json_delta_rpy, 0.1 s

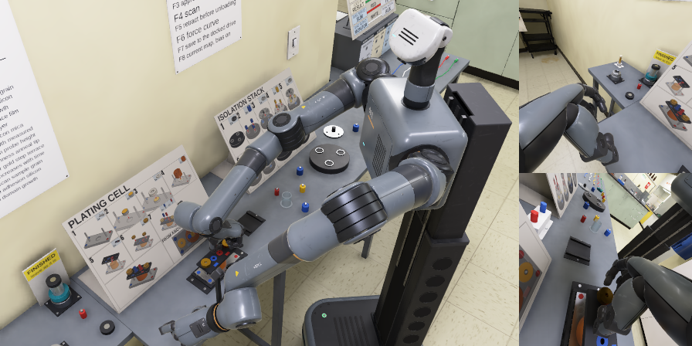R 523 28 61, 0 0 -100, -92 -38 0, 22, tips 17 20 107, 26 73 109, 6 44 75, -13 40 66. L 636 309 129, 24 -60 -77, -86 -49 12, 23, tips 17 -19 108, 26 -73 109, 6 -44 75, -13 -41 67. Base. Camera 505 948 1167, -6 -74 -67, -100 8 0

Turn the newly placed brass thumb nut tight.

{}
